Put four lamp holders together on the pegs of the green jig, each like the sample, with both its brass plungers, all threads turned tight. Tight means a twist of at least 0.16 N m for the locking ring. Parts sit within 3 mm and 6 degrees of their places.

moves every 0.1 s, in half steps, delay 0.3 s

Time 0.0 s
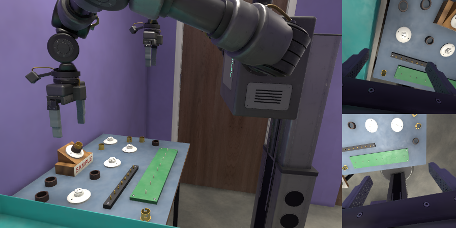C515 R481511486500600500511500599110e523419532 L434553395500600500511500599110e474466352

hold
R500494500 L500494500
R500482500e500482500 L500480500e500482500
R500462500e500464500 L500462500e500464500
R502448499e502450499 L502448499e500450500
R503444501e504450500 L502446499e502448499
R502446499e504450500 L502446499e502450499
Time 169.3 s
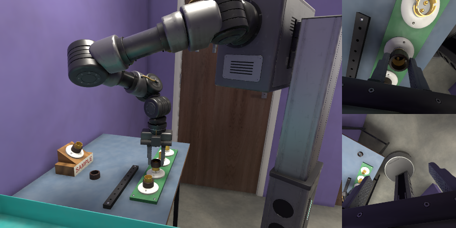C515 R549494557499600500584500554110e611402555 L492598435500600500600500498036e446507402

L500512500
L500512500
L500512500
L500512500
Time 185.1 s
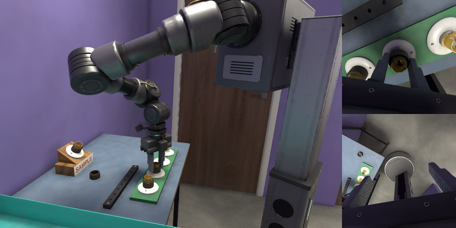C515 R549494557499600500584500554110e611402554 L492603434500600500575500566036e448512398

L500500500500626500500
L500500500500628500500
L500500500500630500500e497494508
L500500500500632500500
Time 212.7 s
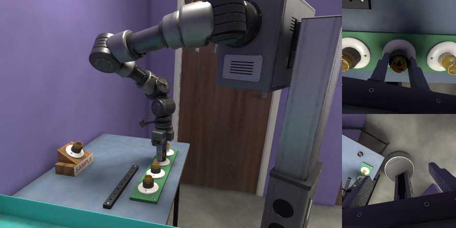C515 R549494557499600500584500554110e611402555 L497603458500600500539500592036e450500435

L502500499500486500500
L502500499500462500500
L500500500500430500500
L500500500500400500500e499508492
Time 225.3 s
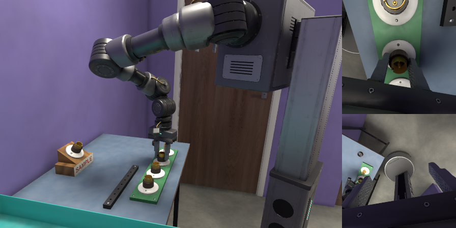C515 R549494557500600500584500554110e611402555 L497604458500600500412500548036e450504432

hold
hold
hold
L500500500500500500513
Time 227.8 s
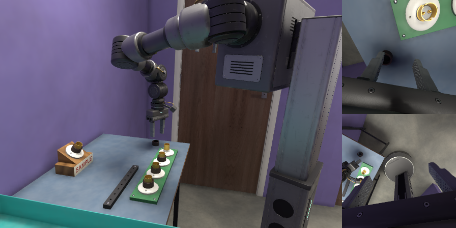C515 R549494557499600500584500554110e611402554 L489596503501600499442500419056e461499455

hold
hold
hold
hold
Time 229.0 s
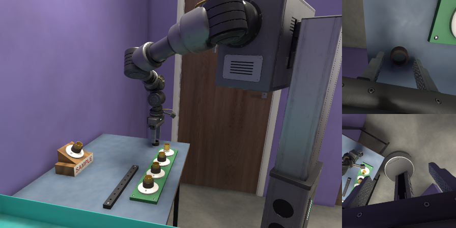C515 R549494557499600500584500554110e611402555 L487607512500600500468500405056e471508462

L500502500500500500460
L500502500500500500460
L500500500500500500460
L500500500500500500490
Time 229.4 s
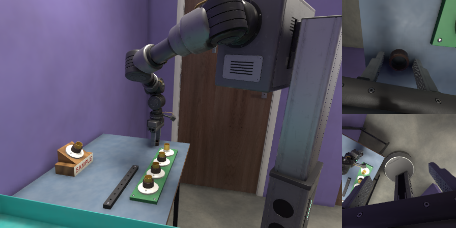C515 R549494557499600500584500554110e611402555 L487610512500600500468500405049e472511461

L500500500500500500490
L500498500500500500490
L500486500
L499468498500496500500
L502440490500484500500
L508422479500468500500e464456483
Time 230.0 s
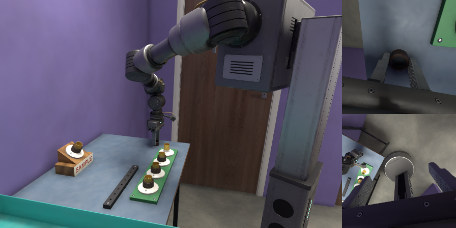C515 R549494557499600500584500554110e611402555 L487610512500600500468500405036e472511462

L515420465500442500500e461448480
L523436453499422498500e464442483
L528462444499408498500e471454482
L527484441499404498500e478480479
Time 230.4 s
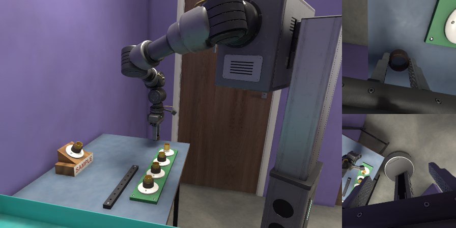C515 R549494557499600500584500554110e611402555 L488600510499600501478501402036e467505459

L528496440497402499500e482492479
L527500441499400498500e484498479
L527500442499402498500e486494482
L527500442499402498500e487502480
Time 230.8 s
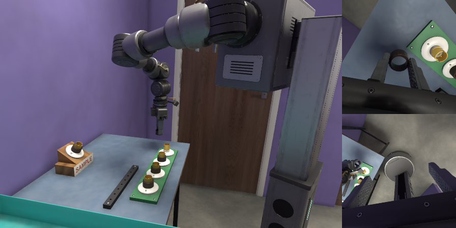C515 R549494557499600500584500554110e611402555 L493591501499600501534501406036e461497455

L526502445500408500500e490496487
L524506450500414500500e493500490
L517512464500436500500e497506493
L511518476499458498500e500518491
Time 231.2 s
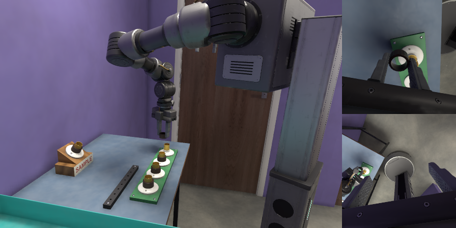C515 R549494557499600500584500554110e611402555 L498591489500600501585500447036e458497451

L505514487499480498500e499514492
Le501508497
hold
hold
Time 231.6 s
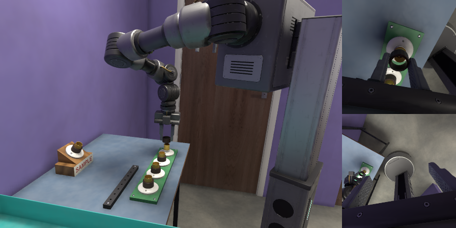C515 R549494557499600500584500554110e611402555 L501594481500600500600500491036e457498449

L503504501
L501508502
L501512502
L500512500
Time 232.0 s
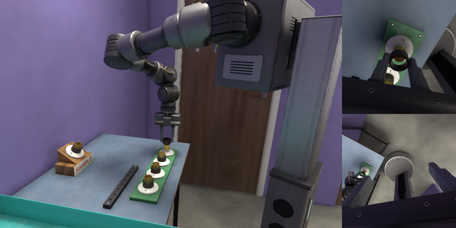C515 R549494557499600500584500554110e611402555 L502594481500600500600500494036e457499449

L500512500
L500512500
L500512500
L502512499
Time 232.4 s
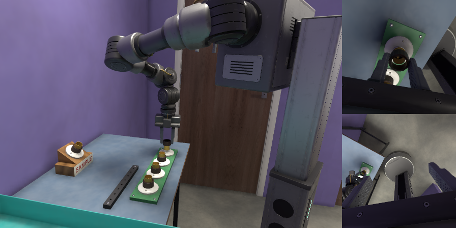C515 R549494557499600500584500554110e611402555 L502597481500600500600500494036e458500449

L500512500
L500512500
L500512500
L500512500
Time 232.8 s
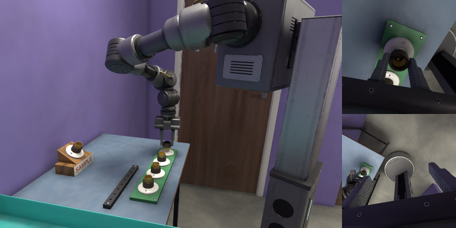C515 R549494557499600500584500554110e611402555 L502599481500600500600500494036e458502449

L500512500
L500512500
L500510500
hold
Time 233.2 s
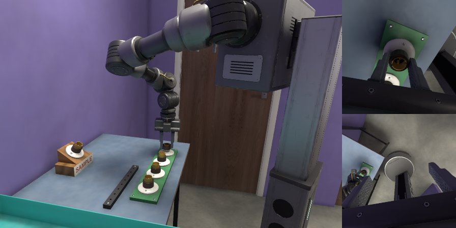C515 R549494557499600500584500554110e611402555 L502601481500600500600500494036e459504448

L500500500
hold
hold
hold
hold
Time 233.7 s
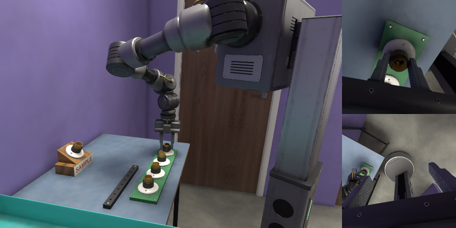C515 R549494557499600500584500554110e611402555 L502603481500600500600500494036e459505448

hold
L500500500500522500500
L500500500498550501500
L502500499500586500500
L502500499500610500500e503478516
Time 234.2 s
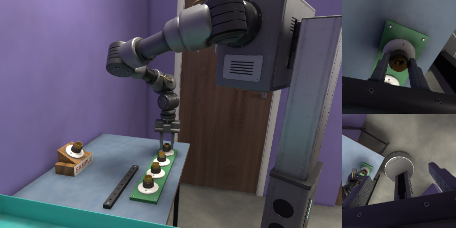C515 R549494557499600500584500554110e611402555 L502603481500600500600500493036e459505448

L502502499500620500500
L500500500498624501500
L502500499500626500500e507474521
L502500499500628500500
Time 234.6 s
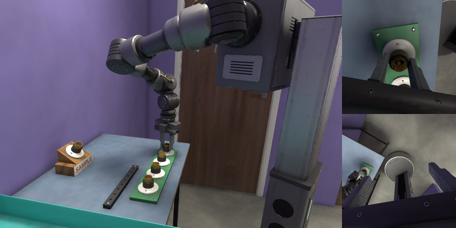C515 R549494557500600500584500554110e611402555 L502603481500600500579500438036e459503450

L502500499500628500500
L502500499500626500500e502494506
L502500499500626500500
L499500498500626500500e498504496
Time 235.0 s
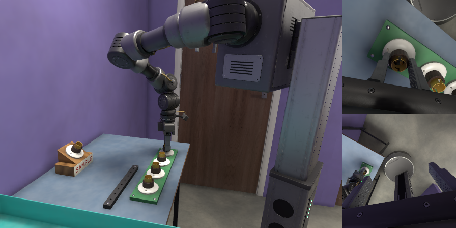C515 R549494557499600500584500554110e611402555 L502603481500600500505500400036e460497454

L499500498500626500500
L499500498500624500500e498504496
L500500500500626500500e503502501
L500500500500624500500e502504499
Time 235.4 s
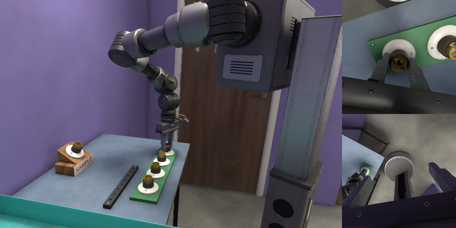C515 R549494557499600500584500554110e611402555 L502603481500600500428500430036e461496455

L500500500500626500500e499500498
L500500500500626500500
L500500500499626498500e502504499
L500500500498626501500
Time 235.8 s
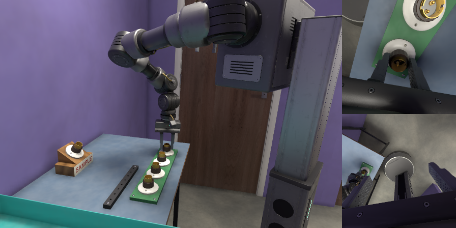C515 R549494557499600500584500554110e611402555 L502603481500600500400499508036e461496455

L500500500500624500500e498504496
L500500500500626500500e499502498
L500500500499626498500
L500500500500622500500
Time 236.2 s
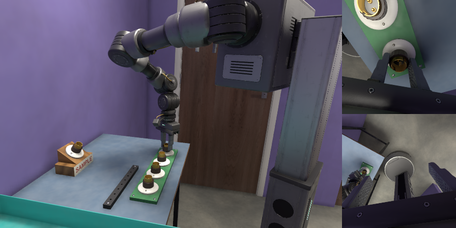C515 R549494557500600500584500554110e611402555 L502603481500600500440500580036e461496455

L500500500500602500500
L500500500500578500513
L500500500498544501500
hold
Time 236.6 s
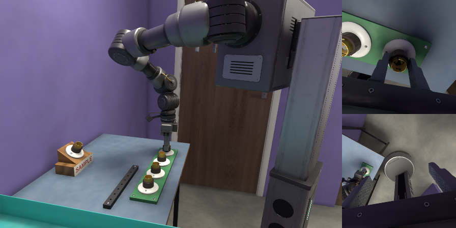C515 R549494557499600500584500554110e611402555 L502603481500600500519500598036e461495456

hold
L500500500500496500500
L500500500500476500500
L500500500500448500500
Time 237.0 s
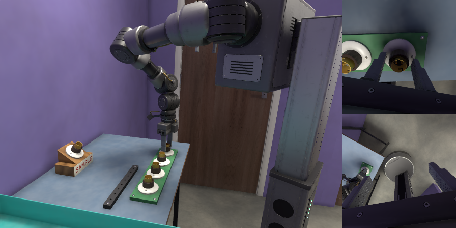C515 R549494557499600500584500554110e611402555 L502603481500600500544501590049e462493458

L499500498502414499500
L499500498500388500500
L501500497500374500500e495522485
L500500500501370502500
